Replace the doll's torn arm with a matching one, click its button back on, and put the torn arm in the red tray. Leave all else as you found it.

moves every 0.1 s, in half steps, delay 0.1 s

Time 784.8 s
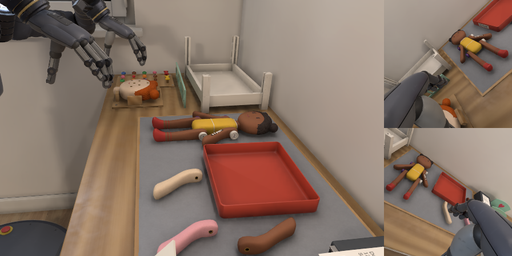C527 R444552400500600500600500500096t515488623i521606624m504606625r487607622l472604602e414518320 L448566487500600500400500500096t515512623i521394624m504394625r487393622l472396602e398550557

hold
B505500500
B518500500
B534500500
B544500500
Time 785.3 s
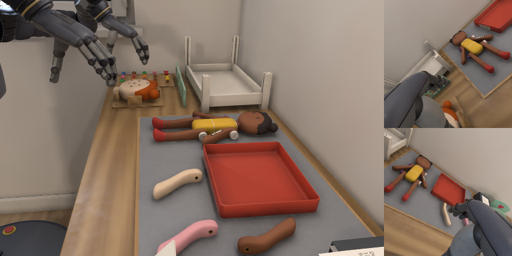C527 R447551400501600500600499500096t515488623i521606624m504606625r487607622l472604602e418518320 L452565487501600500400501500096t515512623i521394624m504394625r487393622l472396602e401550557

B544500500
B536500501
B521500501
hold
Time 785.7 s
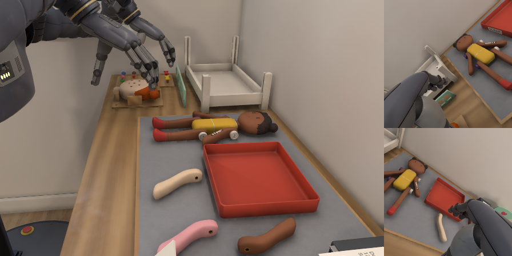C527 R467552400499600500600501500096t515488623i521606624m504606625r487607622l472604602e436518320 L472566487500600500400500500096t515512623i521394624m504394625r487393622l472396602e419550557

hold
hold
hold
hold
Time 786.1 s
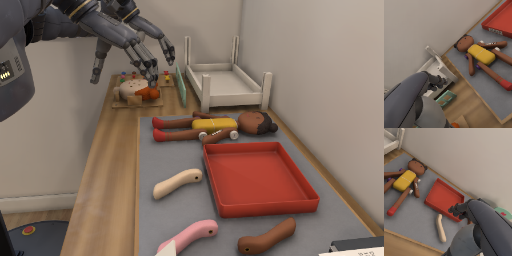C527 R466551400500600500600500500096t515488623i521606624m504606625r487607622l472604602e438518321 L471566487500600500400500500096t515512623i521394624m504394625r487393622l472396602e421550557

hold
hold
hold
Ri499500500m500493500r500499500
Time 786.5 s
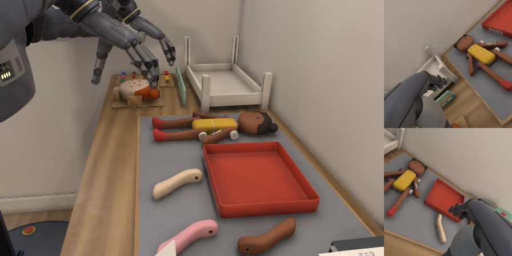C527 R467552400500600500600500500096t515488623i521606624m504606625r487607622l472604602e438518320 L471566487500600500400500500096t515512623i521394624m504394625r487393622l472396602e421550557

Ri497500500m500467494r500480501l501492504
Ri495500500m501444473r501448487l503463506
Ri495500500m502448457r502437457l507439486
Rm501471460r502457447l506445457
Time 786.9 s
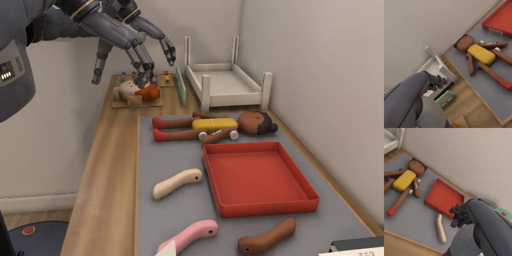C527 R467552400500600500600500500080t515488623i517605624m505561610r488569617l473581609e438518320 L471566487500600500400500500096t515512623i521394624m504394625r487393622l472396602e421550557

Rm500491478r502485460l504473453
Rm501498492r501498486l501496471
Rm501500494r500500498l500501491
Rr500500497l501500497
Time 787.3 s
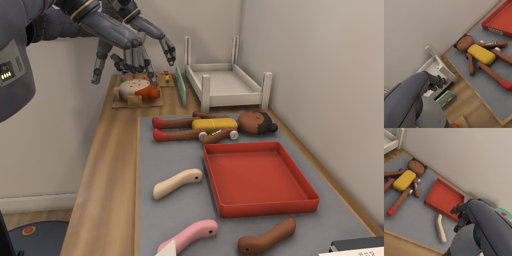C527 R467552400500600500600500500072t515488623i515605624m506543578r490540570l479539562e438518320 L471566487500600500400500500096t515512623i521394624m504394625r487393622l472396602e421550557

Rr500500498
Rr500500498l500500499
Rt500501500i500498501r500500498 Lt500499500i500501500m500501500r500501500
R504502501t500509502i500485502 L505498497501502496500t500491501i500509501m500509500r500509500l500507504
R511506505500498500500t500511501i500483501 L513496491503508490500t500489501i500513501m500512500r500512500l500509505
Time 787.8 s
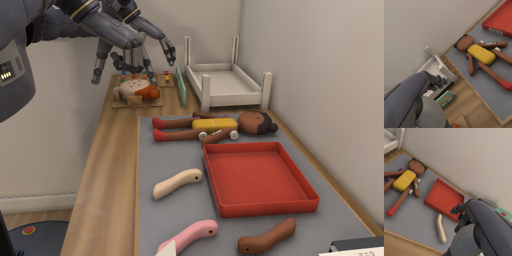C527 R467552400500600500600500500072t515488623i515605624m506544574r490540567l479539560e438518320 L471566487500600500400500500096t515512623i521395624m504394625r487393622l472396602e421550557

R520510509t500515501 L525496484502514484500t500485501i500514501m500512500r500512500l500509504
R528514513502496501500t500512500i500490500 L535496478502518478500t500487500i500512500m500512500r500512500l501510504
R535518517502494499500t500511500i500487500 L541494478503522472500t500488500i500511500m500512500r500512500l501508503
R542520521502494499500t500512500i500487500 L541494476504524470500t500494500i500502500m500502500r500507500
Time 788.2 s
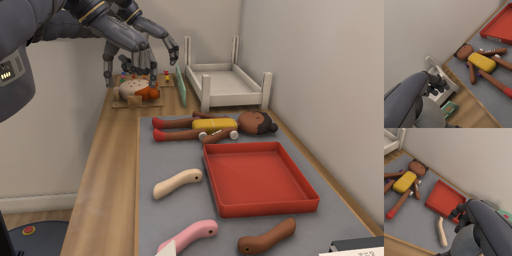C527 R471554402500600501600500502047t515503625i515587625m506544574r490540566l479539560e439520322 L477565484512599501401512510072t515496624i521411626m504408625r488408622l472406607e421551556

R546522522502494499500t500511500i500488500 L541494476504522470500t501477497i500511499m500506499r500506500l500506501
R546522522502494499500t500510500i500495500 L541496476503522472500t500497500i500502500m500501500r500503500
R546524522502494499500t500509500i500495500 L541494476503524472500t501481497i500512499m500508499
R548522523502494499500t500498500i500498500 L541494476504524470500t499509501i500497500m500502500l500500499
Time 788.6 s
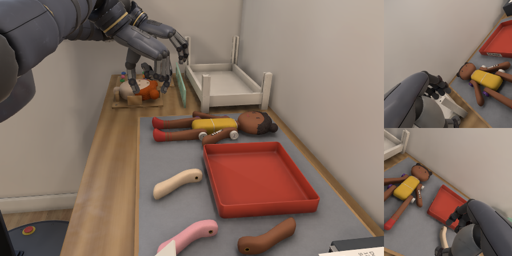C527 R481559407500600502600500507027t515516625i515573625m507544574r490540566l479539560e443524325 L487563479533594500409532527046t516479623i521421625m504416625r488417622l473415610e421554556

R548522523502494499500t501511498i502484497m500500499r500501499l500500499 L543496478504522470500
R548524523504494499500t500503500i500498500m499500500r500501500l501500500e514512518 L543496478503522472500
R546524522504494499500t500505500l501500500 L543496476503524472500
R546522522502494499500t500511498i500494498m500500499r500500499l500500499 L543496476503526474500
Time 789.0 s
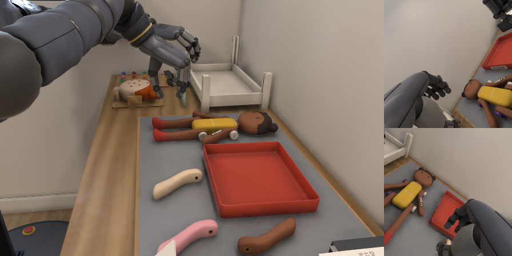C527 R491564413500600504599499512014t516524624i516562624m506544574r490540565l479539559e447527329 L497562473553585496425549544053t515486624i521419625m504418625r488418622l473415609e420558555

R546522522502494499500t499501500i499503500m500500501r500500501l499500500 L543500478503530480500
R546522522502494499500 L543502478503534488500
R546522522502494499500m500500501r500500501l500500501 L540504481503534497500
R548522523502494499500 L535508484503534503500
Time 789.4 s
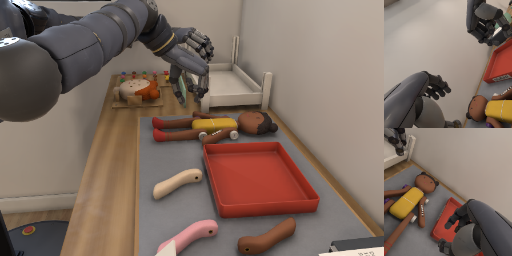C527 R502569418500600506599499516013t515527624i515566625m506544574r490540566l478539559e450531335 L508562468563577485444557560055t515488624i521418625m504418625r488418622l473415609e421559555

R546522522502494499500 L530508489504534509500e524452496
R546524522502494499500 L525508492505532514500
R546522522502494499500e514510526 L522508493506530518500e516480494
R546522522502494499500e513508528 L521510491505530520500e536494472
